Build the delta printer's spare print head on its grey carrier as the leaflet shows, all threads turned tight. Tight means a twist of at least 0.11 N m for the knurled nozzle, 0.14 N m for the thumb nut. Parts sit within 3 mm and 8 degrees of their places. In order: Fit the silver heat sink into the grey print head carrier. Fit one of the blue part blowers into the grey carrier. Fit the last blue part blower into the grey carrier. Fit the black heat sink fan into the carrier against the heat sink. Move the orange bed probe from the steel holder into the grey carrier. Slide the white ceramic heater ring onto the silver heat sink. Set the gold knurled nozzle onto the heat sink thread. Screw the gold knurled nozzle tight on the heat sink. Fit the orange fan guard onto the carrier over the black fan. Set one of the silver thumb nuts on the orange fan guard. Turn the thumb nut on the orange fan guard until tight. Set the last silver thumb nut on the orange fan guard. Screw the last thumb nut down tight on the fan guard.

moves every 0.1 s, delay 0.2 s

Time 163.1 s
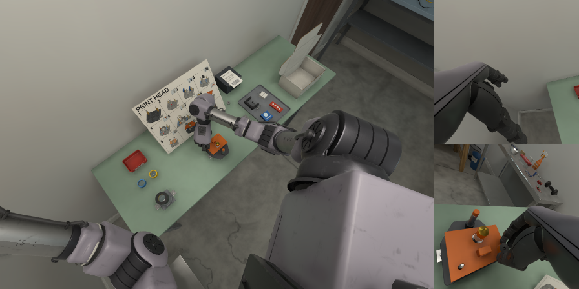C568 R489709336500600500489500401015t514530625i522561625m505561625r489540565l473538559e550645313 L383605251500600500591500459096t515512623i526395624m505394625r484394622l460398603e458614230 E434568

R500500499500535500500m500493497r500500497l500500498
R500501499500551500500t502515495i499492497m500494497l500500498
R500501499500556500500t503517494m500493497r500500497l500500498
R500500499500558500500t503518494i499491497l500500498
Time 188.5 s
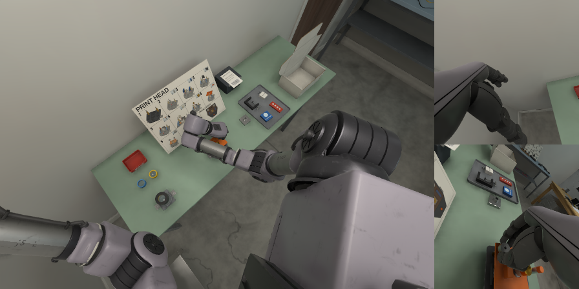C568 R502709349500600500596500528017t514530624i522561626m505562625r488543556l472540551e541652291 L383605251500600500591500459096t515512623i526395624m505394625r484394622l460398603e458614230 E434568

R500497499500483500500t501495500i501507500m500506500r500499502l500499502
R500496500500463500500i501508499m500505500r500499505l500499504
R501496499500452500500t501498500i501505499r500499505l501498505
R500496500500450500500i500501500r500499506l500498505
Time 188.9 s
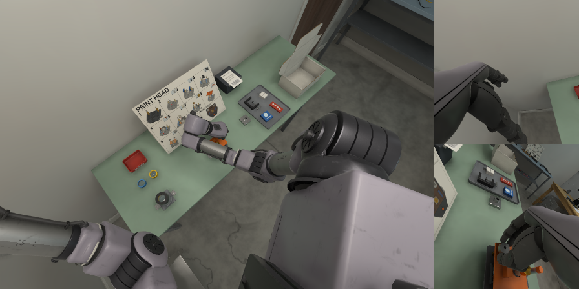C568 R502708349499600500590501544024t514527624i522566626m505567625r488542557l472539552e546653287 L383605251500600500591500459096t515512623i526395624m505394625r484394622l460398603e458614230 E434568

R500498499500449500500r500499505l500499504
R501500499500449500500r500499504
R500500500500450501500
R500499500501449501500l500500501
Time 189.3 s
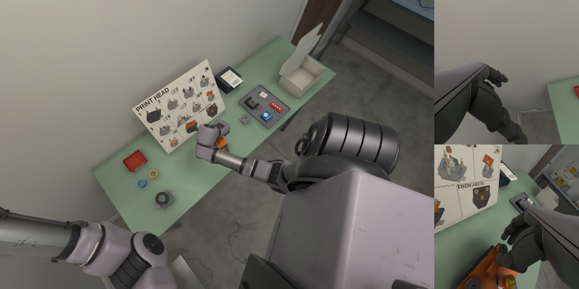C568 R502707349501600499535501593027t515527624i522569626m505568625r489540564l473538558e564653280 L384605251500600500591500459096t515512623i526395624m505394625r484394622l460398603e458614230 E434568

R501500500501449501500
R501500500500450501500
R500499501499450501500
R500499500499449501500
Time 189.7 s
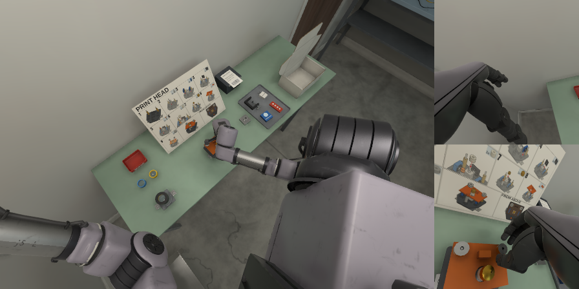C568 R502707348501600500462500592027t515526624i522568626m505568625r489540566l473538559e583646286 L384605251500600500591500459096t515512623i526395624m505394625r484394622l460398603e458614230 E434568

R501501500499450501500
R501503500499450501500
R500504501499450501500
R500504501499452501500
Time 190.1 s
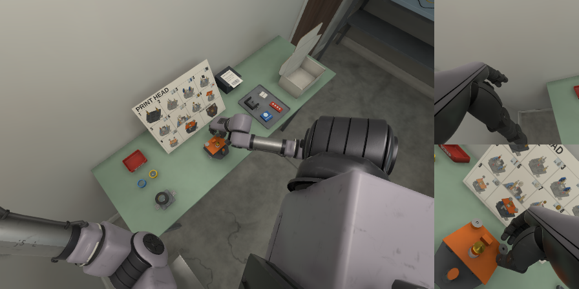C568 R502707348501600500409501540027t515526624i522568626m505568625r489540566l473538559e594635305 L383605251500600500591500459096t515512623i526395624m505394625r484394622l460398603e458614230 E434568

R499502501499467501500
R500500501499486500500
hold
hold
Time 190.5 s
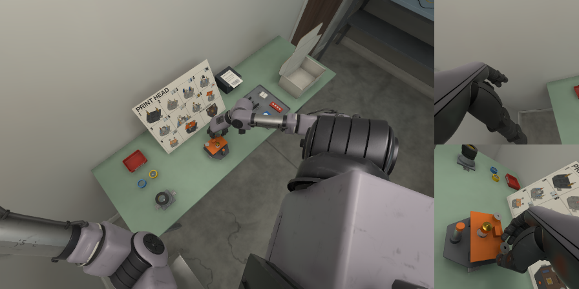C568 R502709348500600500401500484027t515526624i522568626m505568625r489540566l473538559e592630318 L383605251500600500591500459096t515512623i526395624m505394625r484394622l460398603e458614230 E434568

hold
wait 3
Ri500498500m500499500
Rt500504500i499494500m500495500
hold
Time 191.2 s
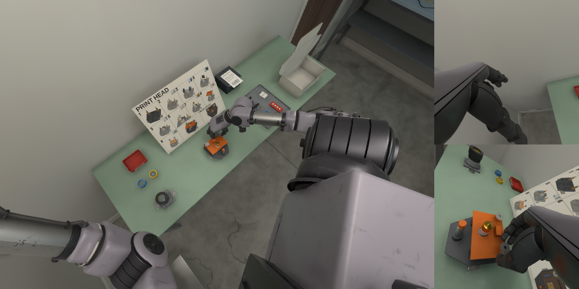C568 R503709348501600500401501483027t515526624i522568626m505568625r489540566l473538559e591630319 L383605251500600500591500459096t515512623i526395624m505394625r484394622l460398603e458614230 E434568

Rt500504500i499494500m500495500
Rt500504500i499493500m500495500
Ri500498499m500495500
Rt500499500i500499499m500495500
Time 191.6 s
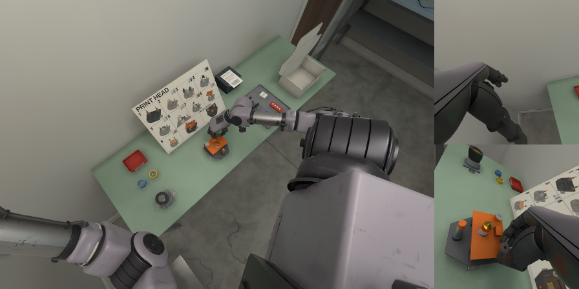C568 R503709348501600500401501483017t515530624i522562626m505562625r489540566l473538559e591630319 L383605251500600500591500459096t515512623i526395624m505394625r484394622l460398603e458614230 E434568

Rt500503499i500494498m500499499
Rt501510497i499491498m500497498r500500499l500500499
Rt501514496i499490498m500495497r500500497l500500497
R500500500500501500500
R500500500500516500500i499490497r500500497
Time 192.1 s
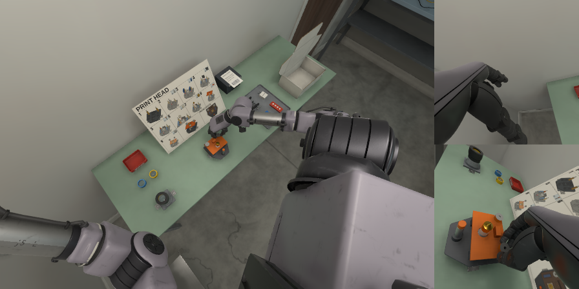C568 R502709348501600500401501483014t515531624i522561626m505560625r489540565l473538558e591630319 L383605251500600500591500459096t515512623i526395624m505394625r484394622l460398603e458614230 E434568

R500500500501536500500m500495498r500500497l500500498
R500501500501547500500l500500498
R500500500501550500500t503515496i499489497m500495498r500500497l500500498
R500500500501551500500t504517495i499488496m500493497l500500498
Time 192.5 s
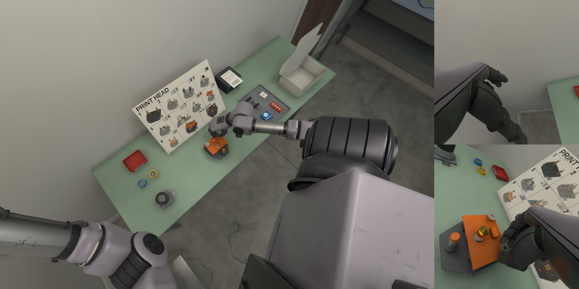C568 R502709348501600499404501528014t514531624i522560626m505559625r489540561l473538555e593635307 L384605251500600500591500459096t515512623i526395624m505394625r484394622l460398603e458614230 E434568

R500501500501555500500r500501497l500501498
R500501500501557500500l500501498
R500500500501557500500r500501498l500501498
R499500500500557499500
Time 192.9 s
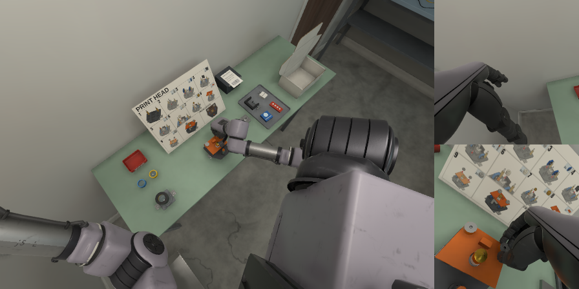C568 R502709349500600499452501588013t515531624i522560626m505559625r488541557l473538553e584646287 L383605251500600500591500459096t515512623i526395624m505394625r484394622l460398603e458614230 E434568

R499501500500557499500
R499500500500557499500r500502499l500501499
R500500500500556499500
R499500500500556499500
